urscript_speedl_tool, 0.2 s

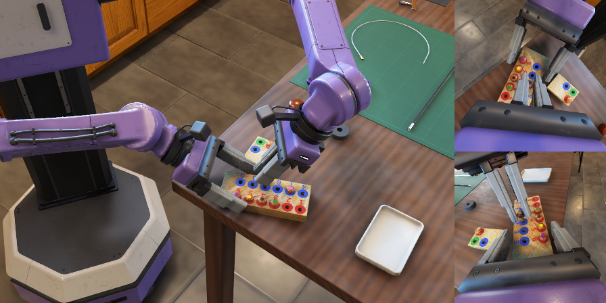R 35 735 581, 84 50 -19, -22 0 -97, 81. L 72 706 585, -50 87 -3, -5 0 100, 13. Camera 1564, 1 74 67, 100 -1 0

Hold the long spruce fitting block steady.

speedl(in_tool([0.000, 0.000, 0.000, 0.00, 0.00, 0.00]), a=5) # right
rq_move(144) # right
speedl(in_tool([0.000, 0.000, 0.000, 0.00, 0.00, 0.00]), a=5) # left
rq_move(254) # left
